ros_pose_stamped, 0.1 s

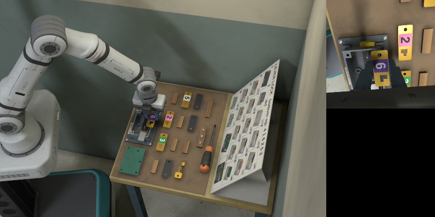R 539 55 56, 1 0 -100, 95 -31 0, 27. Base. Camera 645 -918 1544, -4 56 -83, 100 -6 -8
pose: {position: {x: 0.5389, y: 0.0545, z: 0.0562}, orientation: {x: 0.809, y: 0.588, z: 0.003, w: 0.001}}
gripper: {position: 0.0274}
base: {forward: 0.0000, left: 0.0000, turn_left: 0.000}

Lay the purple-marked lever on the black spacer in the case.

pose: {position: {x: 0.5197, y: 0.0544, z: 0.0549}, orientation: {x: 0.809, y: 0.588, z: 0.001, w: -0.001}}
gripper: {position: 0.0244}
base: {forward: -0.0001, left: 0.0000, turn_left: 0.000}
